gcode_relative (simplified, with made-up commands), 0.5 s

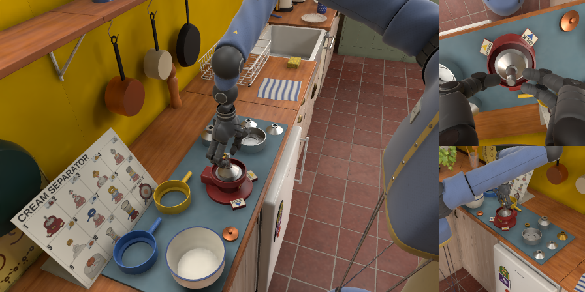R 649 -94 1072, 1 0 -100, 34 94 1, 37, tips 0 -31 159, 15 28 160, -15 29 160. Base. Camera 383 686 1819, 27 -72 -64, -95 -31 -5

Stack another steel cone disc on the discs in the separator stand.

G91 G1 X3.9 Y-77.6 Z33.1 A0.0 B0.0 C0.0 S41.4
